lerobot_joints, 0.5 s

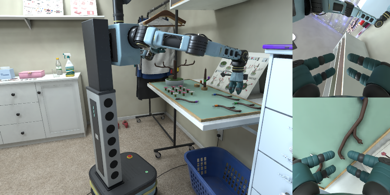R joints 66 65 -76 60 85 -78 -23, 496 -535 862, 0 -1 -100, 95 30 0, 24, tips 19 -20 109, 19 20 109, -19 20 109, -19 -20 109. L joints 67 51 -87 110 23 54 -3, 384 -7 1163, -18 -88 44, 78 -40 -48, 24, tips 19 20 109, 19 -20 109, -19 -20 109, -19 20 109. Torso joints 709. Base. Camera -526 -1061 1168, 56 78 -29, 80 -59 -3
{"right_j1.pos": 66.1, "right_j2.pos": 65.0, "right_j3.pos": -75.6, "right_j4.pos": 59.7, "right_j5.pos": 84.7, "right_j6.pos": -78.5, "right_j7.pos": -23.3, "right_grip.pos": 21, "right_thumb_x.pos": 18.6, "right_thumb_y.pos": -20.1, "right_thumb_z.pos": 108.9, "right_index_x.pos": 18.6, "right_index_y.pos": 20.1, "right_index_z.pos": 108.9, "right_middle_x.pos": -18.6, "right_middle_y.pos": 19.7, "right_middle_z.pos": 109.0, "right_ring_x.pos": -18.6, "right_ring_y.pos": -20.0, "right_ring_z.pos": 108.9, "left_j1.pos": 67.2, "left_j2.pos": 51.3, "left_j3.pos": -87.2, "left_j4.pos": 110.0, "left_j5.pos": 23.5, "left_j6.pos": 54.1, "left_j7.pos": -3.2, "left_grip.pos": 21, "left_thumb_x.pos": 18.6, "left_thumb_y.pos": 19.6, "left_thumb_z.pos": 108.8, "left_index_x.pos": 18.6, "left_index_y.pos": -20.4, "left_index_z.pos": 108.9, "left_middle_x.pos": -18.6, "left_middle_y.pos": -20.5, "left_middle_z.pos": 109.0, "left_ring_x.pos": -18.6, "left_ring_y.pos": 19.9, "left_ring_z.pos": 108.7, "t1.pos": 709.5, "forward.pos": 0.0, "left.pos": 0.0, "turn_left.pos": 0.0}

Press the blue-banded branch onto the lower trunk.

{"right_j1.pos": 64.1, "right_j2.pos": 63.1, "right_j3.pos": -75.6, "right_j4.pos": 57.0, "right_j5.pos": 85.5, "right_j6.pos": -76.5, "right_j7.pos": -24.4, "right_grip.pos": 16, "right_thumb_x.pos": 18.6, "right_thumb_y.pos": -18.6, "right_thumb_z.pos": 108.5, "right_index_x.pos": 18.6, "right_index_y.pos": 17.6, "right_index_z.pos": 107.9, "right_middle_x.pos": -18.6, "right_middle_y.pos": 17.2, "right_middle_z.pos": 108.0, "right_ring_x.pos": -18.6, "right_ring_y.pos": -17.4, "right_ring_z.pos": 107.9, "left_j1.pos": 67.2, "left_j2.pos": 51.3, "left_j3.pos": -87.3, "left_j4.pos": 109.9, "left_j5.pos": 23.5, "left_j6.pos": 54.1, "left_j7.pos": -3.2, "left_grip.pos": 22, "left_thumb_x.pos": 18.5, "left_thumb_y.pos": 19.7, "left_thumb_z.pos": 108.9, "left_index_x.pos": 18.6, "left_index_y.pos": -20.3, "left_index_z.pos": 109.0, "left_middle_x.pos": -18.6, "left_middle_y.pos": -20.4, "left_middle_z.pos": 109.1, "left_ring_x.pos": -18.6, "left_ring_y.pos": 20.2, "left_ring_z.pos": 108.8, "t1.pos": 709.4, "forward.pos": 0.0, "left.pos": -0.1, "turn_left.pos": 0.0}
